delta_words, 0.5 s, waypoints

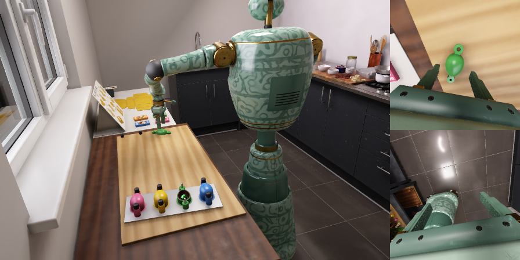R 502 591 1859, 0 100 0, 96 0 27, 110. L -242 623 1519, -1 100 0, -20 0 -98, 68. Base. Camera 695, -3 40 91, 100 6 0

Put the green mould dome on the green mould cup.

R right 0 L down 46 away 2 ccw 1 tipright 1 B500500500
